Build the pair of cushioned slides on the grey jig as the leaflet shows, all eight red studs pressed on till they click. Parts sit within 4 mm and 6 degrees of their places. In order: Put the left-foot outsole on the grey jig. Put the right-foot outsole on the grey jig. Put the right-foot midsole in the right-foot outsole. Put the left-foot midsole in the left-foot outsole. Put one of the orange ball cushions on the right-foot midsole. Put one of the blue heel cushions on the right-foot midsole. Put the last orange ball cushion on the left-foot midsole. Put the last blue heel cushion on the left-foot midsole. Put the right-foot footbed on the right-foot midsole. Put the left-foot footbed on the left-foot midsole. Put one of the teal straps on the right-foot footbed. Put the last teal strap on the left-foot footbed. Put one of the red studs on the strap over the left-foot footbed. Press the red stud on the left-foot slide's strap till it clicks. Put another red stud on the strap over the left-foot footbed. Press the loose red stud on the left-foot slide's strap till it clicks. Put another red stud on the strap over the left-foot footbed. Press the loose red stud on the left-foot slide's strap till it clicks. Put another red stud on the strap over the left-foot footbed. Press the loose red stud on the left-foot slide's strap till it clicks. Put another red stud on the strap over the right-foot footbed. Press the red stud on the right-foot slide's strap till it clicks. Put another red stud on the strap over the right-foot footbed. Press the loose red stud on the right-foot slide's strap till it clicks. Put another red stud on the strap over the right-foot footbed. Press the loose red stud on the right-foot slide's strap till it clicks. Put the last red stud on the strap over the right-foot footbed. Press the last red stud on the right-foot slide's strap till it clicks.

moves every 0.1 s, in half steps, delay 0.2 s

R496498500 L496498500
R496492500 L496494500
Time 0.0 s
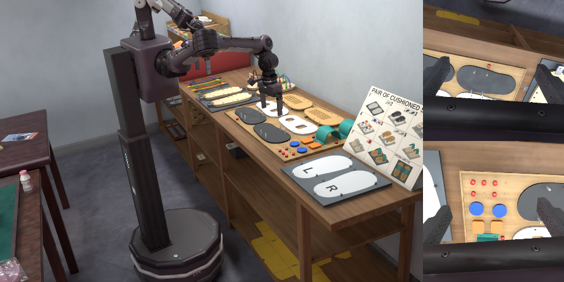C525 R545687703500600500454500589110e484595666 L472661798500600500454500589110e413559844

R496478500e502482502 L496480502e504482498
R498462500e504464502 L496464502e504464498
R496458502e504456504 L496458500e506458498
R496464502e504462502 L496464500e508462497
R496476500e504476502 L498476500e508474497
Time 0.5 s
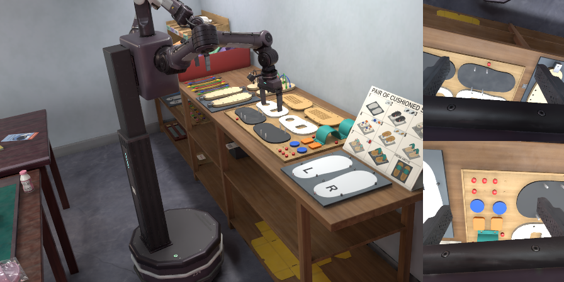C525 R545680703500600500454500589110e483589666 L472654798500600500454500589110e413553844

hold
hold
hold
L496498502
hold
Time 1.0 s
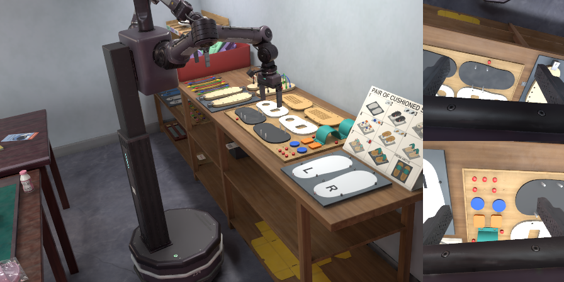C525 R545678703500600500454500589110e484586666 L472651798500600500454500589110e413550844

B501499498
B503495492
B507488483
B511481473
B514475464
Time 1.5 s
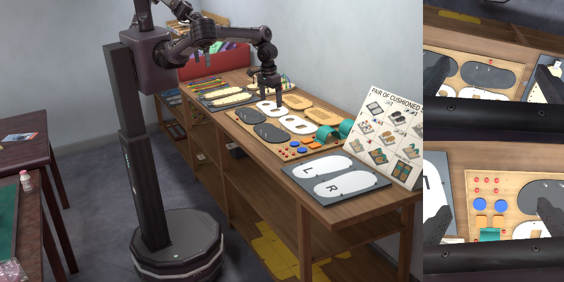C525 R545677699500600500456500590110e484586663 L474651796500600500456500590110e418550842

B517470456
B520464448
B522459441
B523455436
B525451430
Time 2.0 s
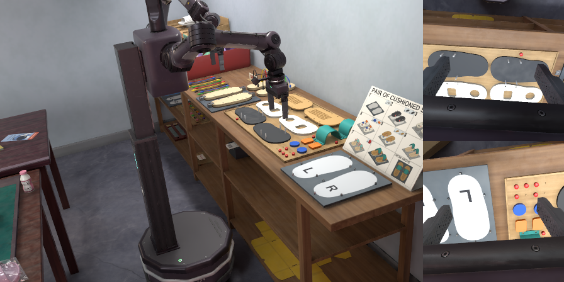C525 R548677663500600500473500596110e481586638 L496651770500600500473500596110e448550826

B527449426
B528447423
B528445421
B528444421
B528445421
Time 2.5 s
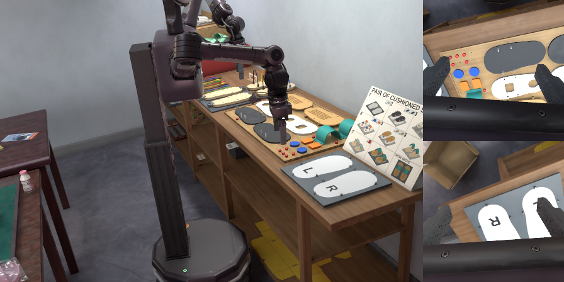C525 R536677599500600500504500600110e467586601 L521651717500600500504500600110e489550791

B527446423
B526448426
B526451430
B524455435
B522459440
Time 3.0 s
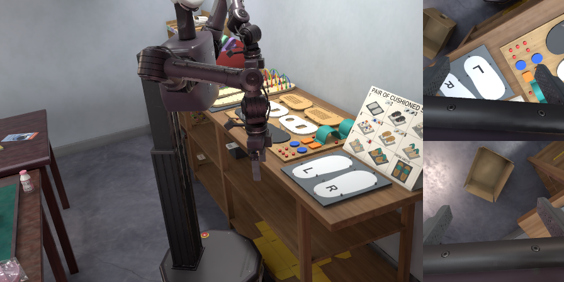C525 R512678552500600501530499595110e442586569 L527651670500600501530499595110e518550744

B519464447
B517469455
B514475463
B511481472
B508487481
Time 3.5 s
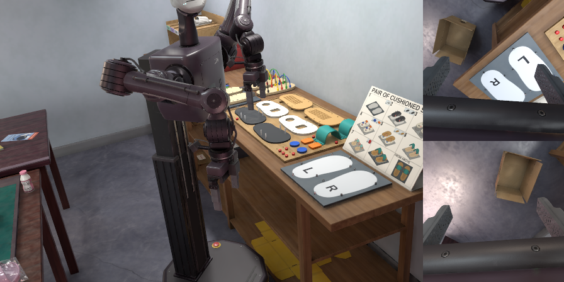C525 R486678522500600501548499588110e421586552 L524651634500600501548499588110e530550710

B504494491
hold
hold
hold
hold
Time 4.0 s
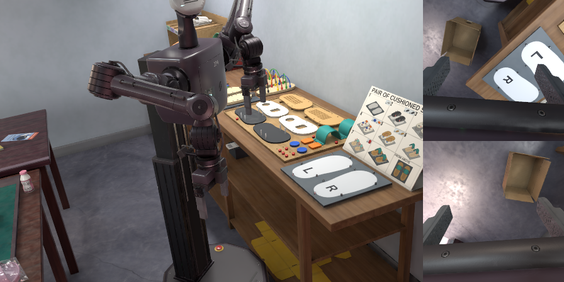C525 R481677518500600500551500586110e417586549 L524651629500600500551500586110e531550703

hold
R498500499
hold
hold
hold
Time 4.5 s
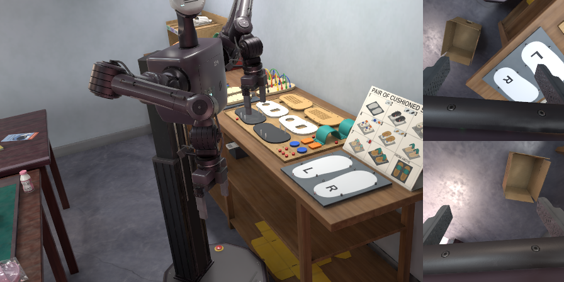C525 R481678517500600501551500586110e418586549 L523651628500600501551500586110e531550703

R498498504 E509500
E533501
E566502
E598504
E620505
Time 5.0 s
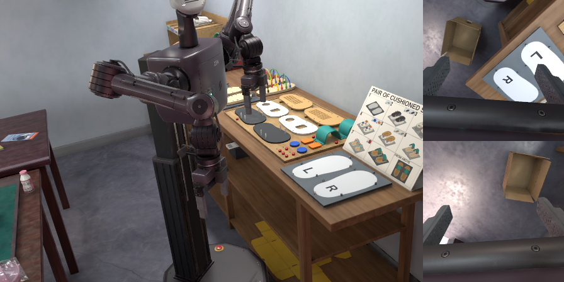C525 R481677517500600500551500586110e418586549 L523651628500600500551500586110e531550703

E628505
E620504
E597503
E562502
hold
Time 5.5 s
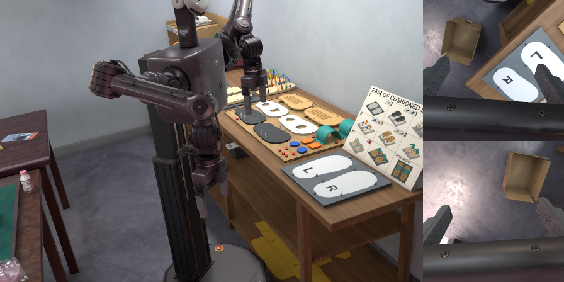C525 R481677517500600500551500586110e418586549 L523651629500600500551500586110e531550703

hold
hold
hold
hold
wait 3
L500496502498498502500
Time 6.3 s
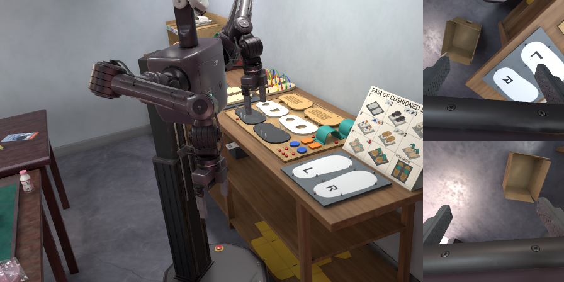C525 R481677517500600500551500586110e418586549 L523651628500600500551500586110e531550703

L502494500497498505500
L504490499495496505500e520508506
L508486498495494507500e527512510
L512484497494492510500e530516514
L514482499492488512500e535520521
L518480498491486514500e541524526
